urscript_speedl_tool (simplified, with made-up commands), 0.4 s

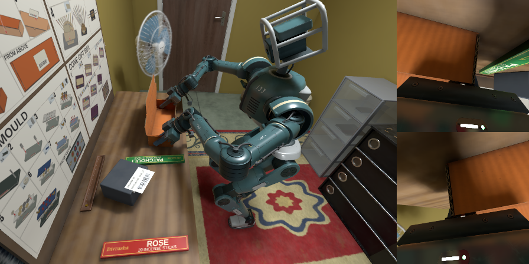R -135 607 935, -71 71 -5, 6 -1 -100, 10. L -117 607 636, -70 71 -4, 5 -1 -100, 10. Base. Camera 634, 7 64 77, 99 -11 0

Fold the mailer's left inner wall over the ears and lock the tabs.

right: speedl(in_tool([-0.001, -0.002, 0.001, 0.00, -0.01, 0.02]), a=5)
right: rq_move(193)
left: speedl(in_tool([-0.001, 0.001, 0.001, 0.01, 0.01, 0.00]), a=5)
left: rq_move(193)
set_base([0.000, 0.000, 0.000])
